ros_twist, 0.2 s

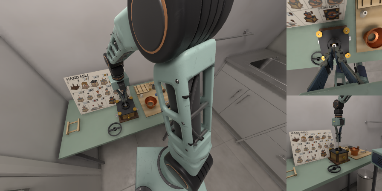R 392 265 190, 1 0 -100, 46 -89 1, 7. Base. Camera -3 135 690, 64 0 -77, 0 -100 0

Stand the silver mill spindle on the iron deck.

twist: {linear: {x: -0.001, y: -0.001, z: -0.005}, angular: {x: 0.00, y: 0.00, z: 0.00}}
gripper: {position: 0.021}
cmd_vel: {linear: {x: 0.000, y: 0.000}, angular: {z: 0.00}}
